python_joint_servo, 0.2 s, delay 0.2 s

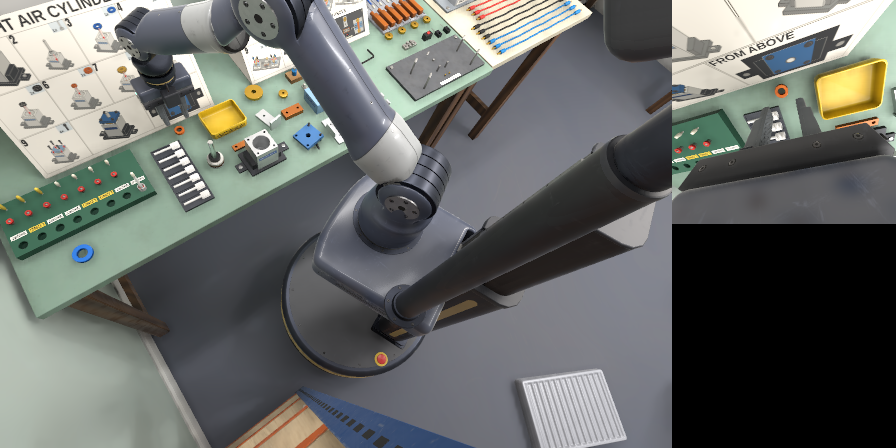R joints -6 54 65 0 60 29, 616 55 869, 1 0 -100, -39 -92 -1, 36. Torso joints 491. Base. Camera 76 396 1608, 10 -40 -91, -85 -52 13
arm.servo_j([-0.098, 0.942, 1.142, 0.000, 1.045, 0.498])
arm.gripper.move(0.036)
torso.move(0.491)
base.move(0.000, 0.000, 0.000)

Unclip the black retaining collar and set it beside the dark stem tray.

arm.servo_j([-0.130, 0.721, 1.416, 0.010, 0.999, 0.525])
